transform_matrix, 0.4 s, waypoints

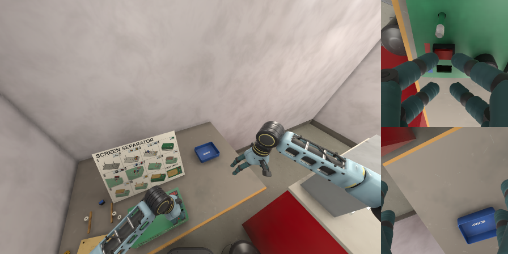R 418 -259 267, 0 0 -100, 0 100 0, 112, tips 19 -66 131, 19 66 131, -19 66 131, -19 -66 131. L 298 53 102, 8 -26 -96, 92 40 -3, 12, tips 19 15 131, 19 -14 132, -19 -13 131, -19 14 131. Base. Head 0 43. Camera 134 -2 785, 73 0 -68, 0 -100 0
right matrix: -1.000 -0.002 0.000 0.418 -0.002 1.000 0.000 -0.259 0.000 0.000 -1.000 0.267; gripper: 0.112; thumb: 0.019 -0.066 0.131; index: 0.019 0.066 0.131; middle: -0.019 0.066 0.131; ring: -0.019 -0.066 0.131
left matrix: -0.388 0.918 0.084 0.298 0.881 0.396 -0.260 0.053 -0.272 -0.027 -0.962 0.102; gripper: 0.012; thumb: 0.019 0.015 0.131; index: 0.019 -0.014 0.132; middle: -0.019 -0.013 0.131; ring: -0.019 0.014 0.131
base: 0.000 0.000 0.000
head: 0.000 0.751

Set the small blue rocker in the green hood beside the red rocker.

right matrix: -1.000 -0.002 0.001 0.418 -0.002 1.000 -0.001 -0.258 -0.001 -0.001 -1.000 0.267
left matrix: -0.386 0.918 0.089 0.299 0.879 0.396 -0.266 0.054 -0.279 -0.024 -0.960 0.141; gripper: 0.032; thumb: 0.019 0.024 0.131; index: 0.019 -0.024 0.131; middle: -0.019 -0.023 0.131; ring: -0.019 0.023 0.131
